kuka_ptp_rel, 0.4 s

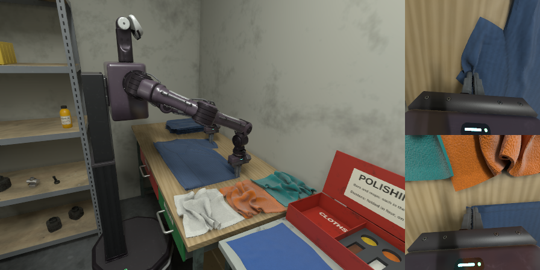R joints 67 41 -90 58 -67 -7 16, 551 -336 835, 1 0 -100, -100 0 -1, 3. L joints 48 -6 -3 30 12 -78 -95, 657 163 834, 1 0 -100, -100 0 -1, 3. Torso joints 821. Base. Camera -101 -1163 1441, 43 84 -34, 89 -45 3

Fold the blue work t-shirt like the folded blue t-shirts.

R: PTP_REL {A1 0.21, A2 -0.26, A3 -0.09, A4 0.01, A5 -0.46, A6 -0.31, A7 0.32}
R: GRIP(2.1)
L: PTP_REL {A1 -1.52, A2 0.07, A3 -0.55, A4 3.38, A5 0.60, A6 -1.55, A7 -0.43}
L: GRIP(0.0)
